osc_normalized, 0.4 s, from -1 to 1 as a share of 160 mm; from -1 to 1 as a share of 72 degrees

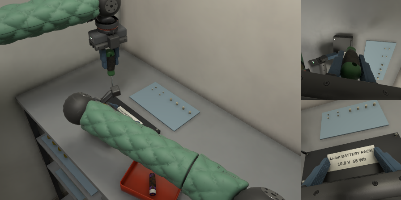R 826 -84 56, 61 -45 -65, -59 -80 0, 100. L 928 -15 194, 0 0 -100, 69 -73 0, 32. Base. Camera 208 -237 698, 74 8 -67, 14 -99 4

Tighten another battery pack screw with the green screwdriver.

[0.000, 0.000, 0.000, 0.000, 0.000, 0.000, -0.82, 0.011, -0.012, -0.001, -0.002, 0.002, -0.631, 0.99, 0.000, 0.000, 0.000]
